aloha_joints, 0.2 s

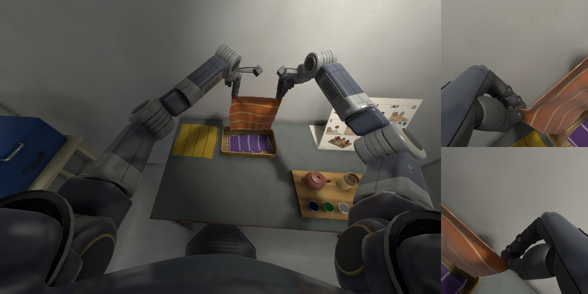R joints 33 79 -68 53 64 -63 6, 704 -247 302, 0 0 -100, 98 18 0, 0, tips 15 40 125, 25 45 124, 8 48 126, -10 43 56, -22 42 51. L joints -5 80 -61 37 44 -65 28, 707 -34 301, 0 0 -100, -98 21 0, 0, tips 15 -41 125, 23 -50 126, 6 -48 126, -10 -43 56, -22 -42 51. Torso joints 651. Base. Head 3 56. Camera 104 3 742, 56 3 -83, 5 -100 0
[-0.094, 1.404, -1.069, 0.646, 0.776, -1.140, 0.492, 0.00, 0.015, -0.041, 0.125, 0.023, -0.050, 0.126, 0.006, -0.048, 0.126, -0.010, -0.043, 0.056, -0.022, -0.042, 0.051, 0.570, 1.379, -1.188, 0.930, 1.117, -1.106, 0.113, 0.00, 0.015, 0.040, 0.125, 0.025, 0.045, 0.124, 0.008, 0.048, 0.126, -0.010, 0.043, 0.056, -0.022, 0.042, 0.051, 0.651, 0.000, 0.000, 0.000, 0.050, 0.976]

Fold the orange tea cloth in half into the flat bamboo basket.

[-0.094, 1.408, -1.062, 0.647, 0.774, -1.148, 0.488, 0.00, 0.017, -0.064, 0.115, 0.020, -0.038, 0.120, 0.005, -0.037, 0.119, -0.010, -0.044, 0.055, -0.021, -0.041, 0.051, 0.568, 1.385, -1.186, 0.929, 1.119, -1.111, 0.112, 0.00, 0.018, 0.064, 0.115, 0.020, 0.037, 0.120, 0.004, 0.036, 0.119, -0.010, 0.043, 0.056, -0.022, 0.042, 0.051, 0.632, 0.000, 0.000, 0.000, 0.049, 0.976]
